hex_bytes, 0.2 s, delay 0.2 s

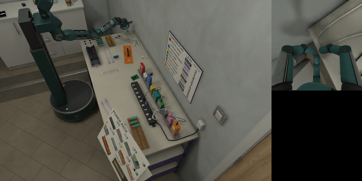R -84 1255 1938, 29 89 34, -58 45 -68, 15, tips 0 -16 137, 14 8 137, -14 8 136. Base. Camera 1298, 1 77 64, 100 -1 0

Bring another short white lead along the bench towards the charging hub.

80382A8BC8007EC7DAE52800800800800800800800800800800800800
